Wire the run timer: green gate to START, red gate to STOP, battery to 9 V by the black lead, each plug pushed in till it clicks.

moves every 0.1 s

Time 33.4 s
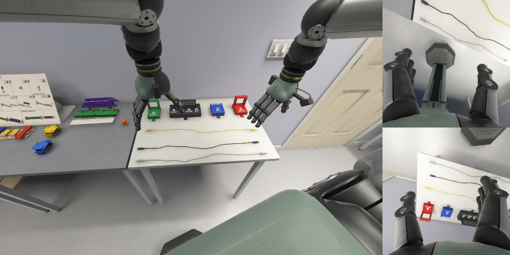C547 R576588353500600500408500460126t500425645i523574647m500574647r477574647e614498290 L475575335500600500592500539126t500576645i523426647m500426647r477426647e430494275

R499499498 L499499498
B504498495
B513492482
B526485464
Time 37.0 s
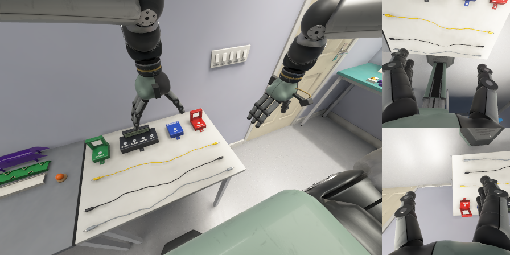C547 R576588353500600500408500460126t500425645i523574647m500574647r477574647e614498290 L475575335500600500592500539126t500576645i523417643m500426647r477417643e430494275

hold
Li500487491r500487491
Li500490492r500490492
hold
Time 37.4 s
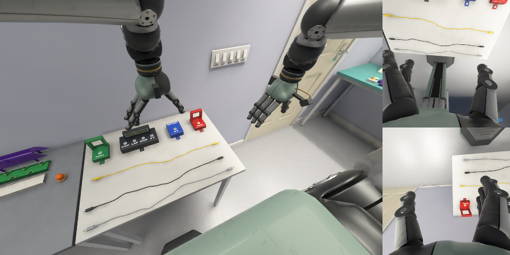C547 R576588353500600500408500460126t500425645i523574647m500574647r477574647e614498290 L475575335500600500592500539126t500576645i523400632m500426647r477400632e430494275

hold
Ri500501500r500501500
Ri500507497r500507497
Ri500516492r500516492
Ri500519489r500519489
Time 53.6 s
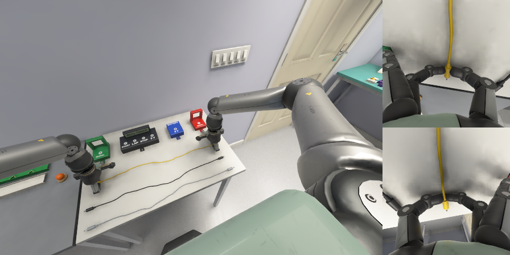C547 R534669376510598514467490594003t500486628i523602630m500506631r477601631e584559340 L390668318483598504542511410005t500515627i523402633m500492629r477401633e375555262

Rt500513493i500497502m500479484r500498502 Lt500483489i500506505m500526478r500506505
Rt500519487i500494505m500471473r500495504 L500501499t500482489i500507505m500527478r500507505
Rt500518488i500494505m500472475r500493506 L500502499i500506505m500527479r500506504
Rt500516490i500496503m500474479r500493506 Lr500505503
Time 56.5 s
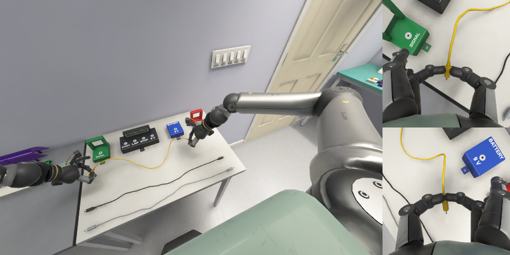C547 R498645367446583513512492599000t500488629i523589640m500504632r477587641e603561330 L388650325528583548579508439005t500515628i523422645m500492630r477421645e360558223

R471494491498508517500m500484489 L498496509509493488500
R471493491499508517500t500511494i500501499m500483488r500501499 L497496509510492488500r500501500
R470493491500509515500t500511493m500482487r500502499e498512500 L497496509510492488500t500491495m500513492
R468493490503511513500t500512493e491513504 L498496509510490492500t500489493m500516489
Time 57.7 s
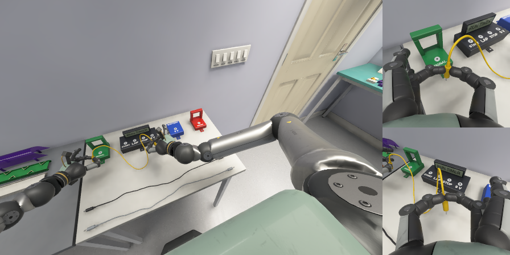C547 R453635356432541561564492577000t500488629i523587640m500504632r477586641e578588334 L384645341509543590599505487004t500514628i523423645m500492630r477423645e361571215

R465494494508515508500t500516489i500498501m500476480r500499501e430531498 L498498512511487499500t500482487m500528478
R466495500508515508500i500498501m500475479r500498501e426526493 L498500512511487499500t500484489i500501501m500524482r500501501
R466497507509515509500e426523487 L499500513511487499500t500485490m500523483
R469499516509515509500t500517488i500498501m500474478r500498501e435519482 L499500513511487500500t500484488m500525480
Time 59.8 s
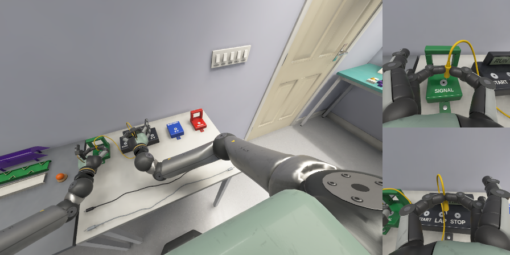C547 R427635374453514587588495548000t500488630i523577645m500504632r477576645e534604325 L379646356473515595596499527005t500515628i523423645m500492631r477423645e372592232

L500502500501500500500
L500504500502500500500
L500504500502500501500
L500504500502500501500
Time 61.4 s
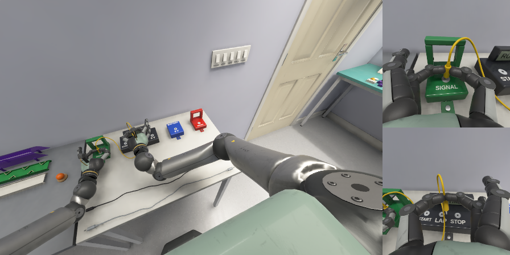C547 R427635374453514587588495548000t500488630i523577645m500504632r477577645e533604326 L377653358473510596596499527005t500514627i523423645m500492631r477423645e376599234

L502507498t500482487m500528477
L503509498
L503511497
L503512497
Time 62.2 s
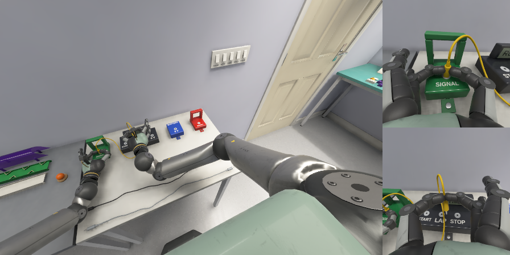C547 R427634374453514587588495548000t500488630i523577645m500504632r477577645e533604326 L376655358473509596596498527004t500514627i523423645m500492630r477423645e378601234

L504513496
hold
hold
L503506498499500500500t500488492m500522484
L502499500500500500500t500496498m500508496
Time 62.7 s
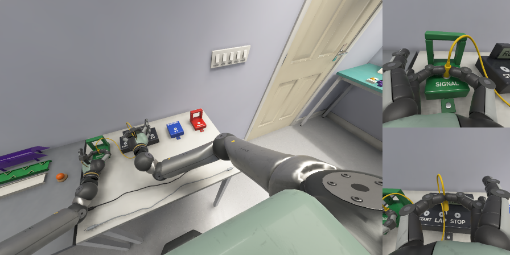C547 R427635374453514587588495548000t500488630i523577645m500504632r477577645e533604326 L377655358473509596596498528004t500514627i523423645m500492631r477423645e378601234

L502498500t500501500m500501500
L502498500m500499500
Lt500501500
R501499499 L502498499t500501500
R497500499 L503497495t500504500i500497499m500497499r500497499
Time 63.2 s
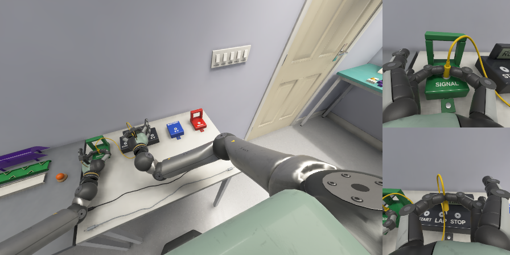C547 R427635374453514587588495548000t500488630i523577645m500504632r477577645e533604325 L377654357473509596596498527009t500515627i523423645m500489631r477423645e378601233

R491500499 L504496489t500508501i500489495m500492499r500489495e496496496
R483501498 L505493481t500508501i500486492m500488499r500483491e493494491
R476503497 L505490475t500505501i500486492m500492500r500484490e490492484
R473505497 L503483469497501500500t500501501i500487491m500496500r500487491e483481476
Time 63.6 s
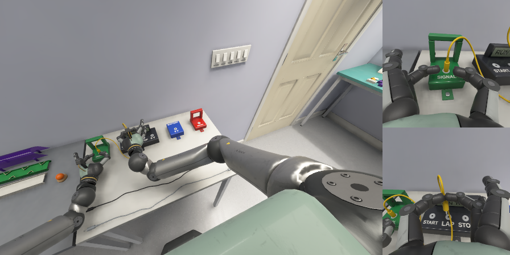C547 R420636373453514587588495548000t500488630i523577645m500504632r477577645e527604322 L379652349473509596596498528025t500522628i523410639m500480630r477408638e374598228

R474506497 L500476465493502499500i500489492r500490492
R479506497500500499500t500513491i500501500m500480484r500501500 L497470465490503498500i500491493m500501500r500493494
R486507498t500515490m500477482 L497470465490503498500
R493508499i500500501 L496468465490503499500r500497498
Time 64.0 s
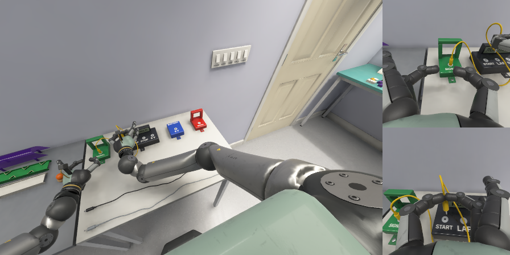C547 R410639373454514587588494548000t500488630i523578645m500504632r477578645e518606316 L379641335476522595597499525024t500522629i523398630m500480630r477399630e365583212

R497507499t500511493i500498501m500482487r500498501 L495469466490503499500
R500503499i500498500r500499501 L496472471491502498500
Ri500500499 L497478477493502499500
Ri500501499 L498484484495502499500
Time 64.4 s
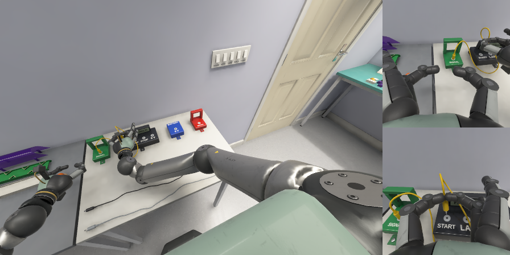C547 R409641373453514587588495548000t500488630i523576646m500504632r477577646e516607315 L377630322480534592598500521024t500522629i523397629m500480630r477397629e362567196

L498489489497501499500
R501499500 L500494494498501500500
hold
L501499499500500500500
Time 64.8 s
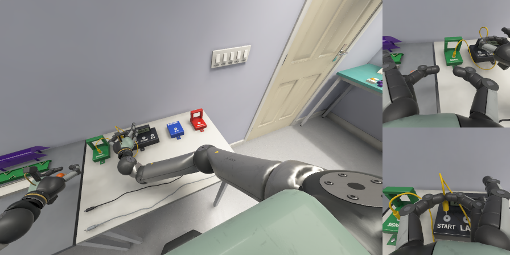C547 R409641373453515587588495548000t500488630i523577645m500504632r477577646e516607315 L376627319481537591598500520024t500522629i523397629m500480630r477397629e363563192

hold
R501499499
R501501499
R501504500 L501499500
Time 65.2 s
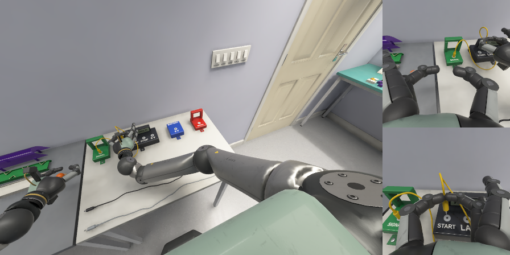C547 R409642373453515587588495548000t500488630i523577645m500504632r477577646e516607314 L376627319481537591598500520024t500522629i523397629m500480630r477397629e363564192

R501505500501500501500e496500497
R501505500
R501504500
R501505500
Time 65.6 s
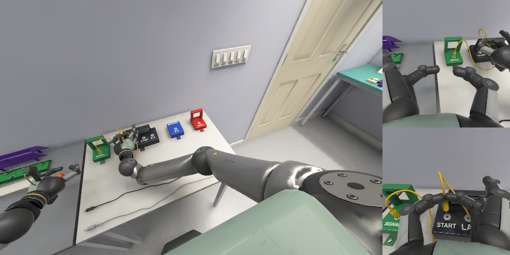C547 R409644373453513587588495548000t500488630i523577645m500504632r477577646e515607313 L376627319481537591598500520024t500522629i523397629m500480630r477397629e363564192

R501505500501500500500
R502504500
R501504500501500501500
R501504501
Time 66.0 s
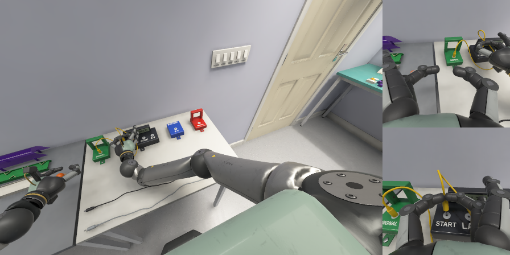C547 R409647373453512588588495548000t500488630i523577645m500504632r477577646e514608311 L376627319481537591598500520024t500522629i523397629m500480630r477397629e362564192

R500504501
R500504502
R500504501
R501505502
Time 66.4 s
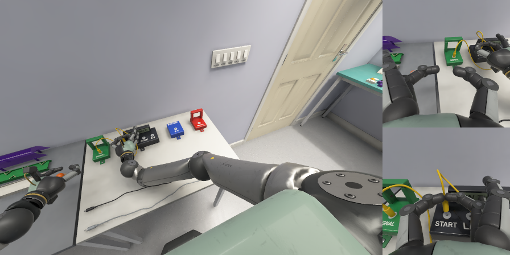C547 R408649374453512588588495548000t500488630i523577645m500504632r477577646e512609310 L376627319481537591598500520024t500522629i523397629m500480630r477397629e362564192

R501504501t500514491i500501500m500478483r500501499
R503503498t500516489m500475480
R505502496t500518487m500473477 L501499500
R506502495t500520485m500471473
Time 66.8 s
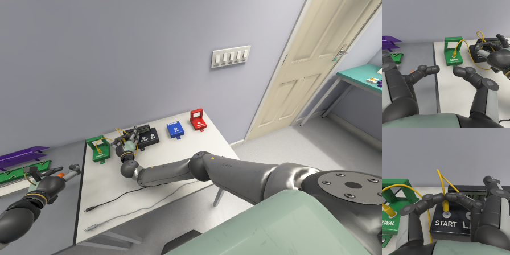C547 R409649374453512588588495548000t500488630i523578645m500504632r477578645e512609309 L376627319481537591598500520024t500522629i523397629m500480630r477397629e362564192

R506502494t500522483m500469469
R506503494
R506504494m500468469
R507505493
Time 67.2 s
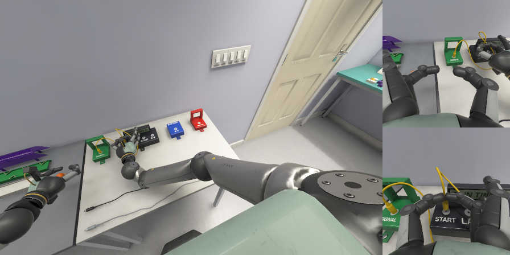C547 R410649372453511588588495548000t500488630i523578645m500504633r477578645e514610310 L376627319481537591598500520024t500522629i523397629m500480630r477397629e363564192

R507506494
R505506495e500500500
R504509496
R504510497
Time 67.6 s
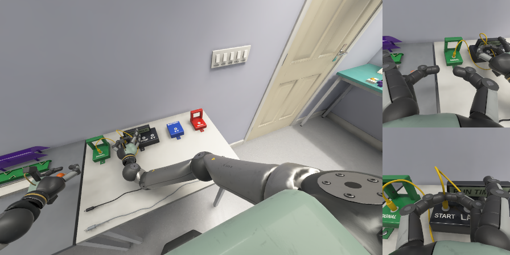C547 R410650371453510588588496548000t500488631i523578645m500504633r477578645e514610310 L376627319481537591598500520024t500522629i523397629m500480630r477397629e362564192

R504511496
R504511497
R504512496
R504513496
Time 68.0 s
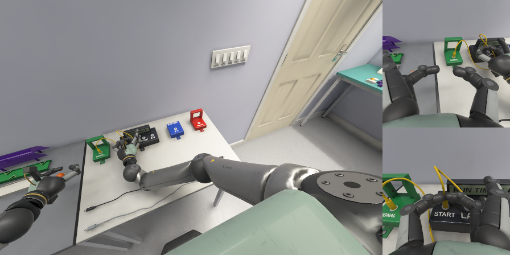C547 R410651372453510588588496548000t500488631i523578645m500504633r477578645e513611309 L376627319481537591598500520024t500522629i523397629m500480630r477397629e362564193

hold
hold
R502506498499500499500t500521483i500501500m500469470r500501500 L502500499499502500500t500501500m500499500
R501500500500500500500t500513489i500509495m500481482r500509495 L503500496498504500500
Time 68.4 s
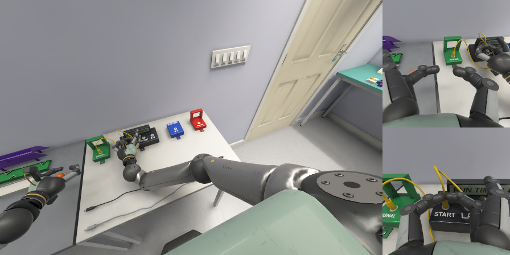C547 R410651372453510588588496548000t500488631i523579645m500504633r477579645e513611308 L377627319483538591598500518024t500522629i523397629m500480630r477397629e362563192

R500498500t500501496i500519488m500501494r500514492 L504500492497507501500
Rt500494499i500518488m500512498r500518489 L506500490496509501500
Rt500493499i500514491m500513498r500517489 L507500487494512501500
R503498497t500492501i500508494m500513500r500513491 L509501485493515501500
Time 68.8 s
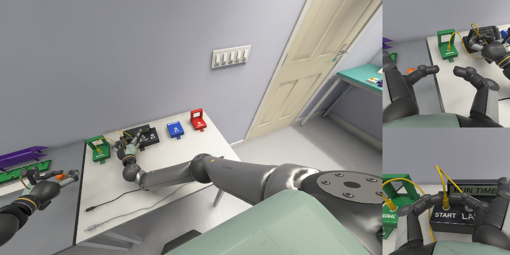C547 R410651371453510588588496548012t500484629i523598633m500514630r477598633e513611308 L380628314496544590600503503026t500522629i523397629m500479630r477397629e364559187

R505497493t500496500i500506496m500506500 L510502483492517501500
R508495487m500501501 L509502484492516501500
R515488476499497499500e518498516 L509502484492516501500
R520481465497494497500i500501499r500502498e529493526 L510502484492516501500
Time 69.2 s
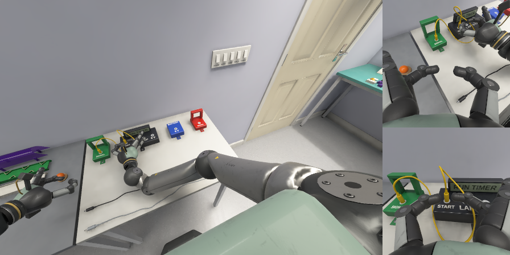C547 R415648363450512586586495550018t500481629i523602629m500517631r477601631e518611312 L384630307517555582597504478026t500523629i523397629m500479630r477397629e365555182

R521475465495491494500m500499500e535488531 L510501484492516501500
R521472468494487492500e540484533 L511501485492516501500
R528474474493486492500e550482533 L510502485492516501500
R536479478492485492500t500501500e560482529 L510502485492516501500
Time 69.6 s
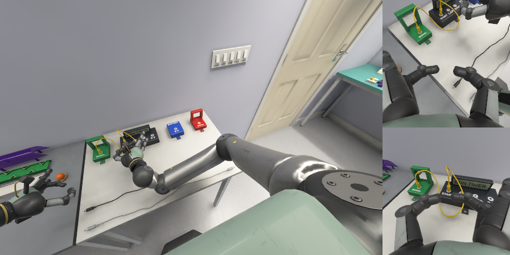C547 R425638350438527574575492566018t500481629i523602629m500517631r477601631e536605326 L388632300534564569589502455026t500523629i523397629m500479630r477397629e365553181

R542487485493485491500e570483522 L512502484491514505500
R547493491493485491500e576482513 L513501483491511509500
R548497495493485492500e577479506 L514502482490509511500
R548499496492485491500t500498500m500502500e572474502 L514502483490509513500
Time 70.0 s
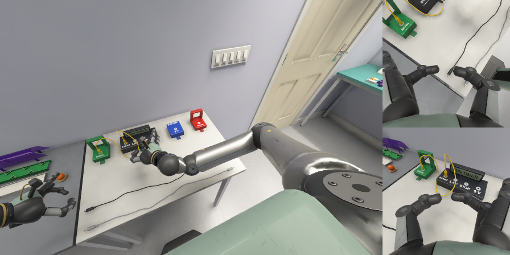C547 R444636346429543556558491581017t500482629i523603629m500517631r477601631e567597333 L393633292534578553580506441026t500523629i523397629m500479630r477397629e364553182

R548501496492485491500t500495500m500504500e563468500 L513502483490509513500
R549502497492485491500e555462499 L512502482491508513500
R549503497491485490500m500503500 L514503482491508513500
R548502498491485489500 L514503482490508513500
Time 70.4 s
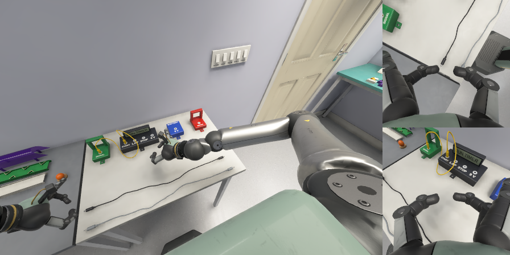C547 R464637344426558534538495592025t500478629i523603629m500520631r477601631e591582332 L398635284523589538570512430026t500523629i523397629m500479630r477397629e363554186

R548502498492485489500 L514503483490509513500
R547502498494486489500 L514505483490509513500
R543501498498488487500 L513508484490508513500
R540501498501489485500 L512511485491508513500e495509538
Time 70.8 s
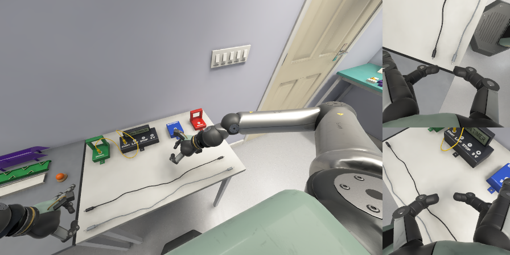C547 R482637343432572517519495598026t500477629i523603629m500521631r477601631e604570327 L403639277508597523559514420026t500523629i523397629m500479630r477397629e360558197

R538501498503489484500 L510514488491508513500e497511545
R539501498504489484500 L509517490490509513500e499509553
R539501497504489485500 L508520493490509513500e501502558
R539501497504489485500 L505520496491508513500e505491562
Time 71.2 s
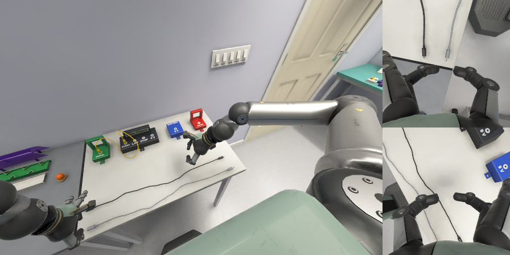C547 R499638341447584511501487599026t500477629i523603629m500521631r477601631e609563325 L406647273492599509545512412026t500523629i523397629m500479630r477397629e359560217

R538501497504489484500 L502521498493506511500e506491552
R538501497504489484500 L500522498496504508500e507497537
R537501497504489484500 L500522498e505500521
R537501496504490484500 L500517498e504499511
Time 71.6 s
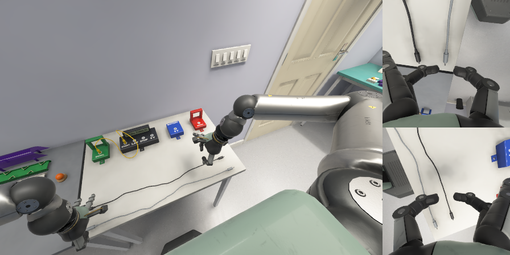C547 R516639340466593510481483597026t500477629i523603629m500521631r477601631e612559323 L406656272483598504540511409026t500523629i523397629m500479630r477397629e362558234

R537501496504490485500 L500509499500500500500
R537501497504489485500
R537501497504489484500
R537502496504490484500e499494502 L500500499
